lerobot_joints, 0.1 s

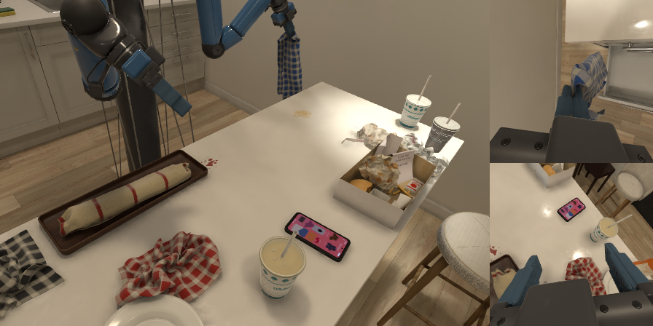R joints 26 24 118 43 -108 -69, 581 -299 1238, 61 42 -67, 78 -46 42, 94. L joints 65 0 141 0 -106 -77, 250 571 1150, 24 51 -82, -14 -82 -55, 4. Torso joints 809. Base. Camera 1043 -650 1560, -49 61 -63, 73 67 9
{"right_j1.pos": 26.0, "right_j2.pos": 24.3, "right_j3.pos": 118.4, "right_j4.pos": 42.8, "right_j5.pos": -108.1, "right_j6.pos": -68.5, "right_grip.pos": 100, "left_j1.pos": 64.5, "left_j2.pos": 0.3, "left_j3.pos": 140.8, "left_j4.pos": 0.0, "left_j5.pos": -106.4, "left_j6.pos": -77.0, "left_grip.pos": 4, "t1.pos": 809.0, "forward.pos": 0.0, "left.pos": 0.0, "turn_left.pos": 0.0}

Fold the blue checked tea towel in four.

{"right_j1.pos": 26.0, "right_j2.pos": 24.2, "right_j3.pos": 118.4, "right_j4.pos": 42.8, "right_j5.pos": -108.1, "right_j6.pos": -68.5, "right_grip.pos": 100, "left_j1.pos": 64.1, "left_j2.pos": -3.4, "left_j3.pos": 139.2, "left_j4.pos": -0.4, "left_j5.pos": -105.6, "left_j6.pos": -74.1, "left_grip.pos": 2, "t1.pos": 809.0, "forward.pos": 0.0, "left.pos": 0.2, "turn_left.pos": 0.0}
